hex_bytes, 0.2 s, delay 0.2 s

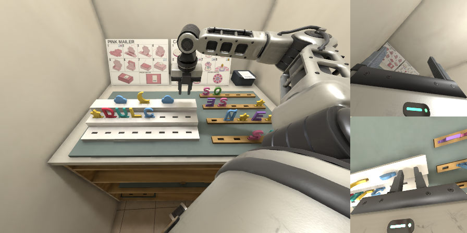R 41 279 449, 0 98 21, 100 1 -3, 28. L -323 -328 195, -9 14 99, 81 -56 16, 110. Base. Head -38 44. Camera 435, 0 69 72, 100 0 0

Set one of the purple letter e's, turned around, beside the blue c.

90993A8C5778783BD7BF7800800800800800800000800800800800800
